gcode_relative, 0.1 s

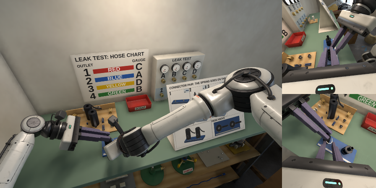R 525 13 47, 58 28 -77, 44 -90 0, 24. L 544 40 82, 5 -86 -52, -100 -5 -1, 12. Base. Camera 156 -20 552, 80 -19 -56, -23 -97 0

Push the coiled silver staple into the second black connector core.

T1 G91 G1 X-0.6 Y0.3 Z0.0 A0.3 B0.0 C-0.9 S18.2
T2 G91 G1 X0.0 Y0.0 Z0.0 A0.0 B0.0 C0.0 S8.3
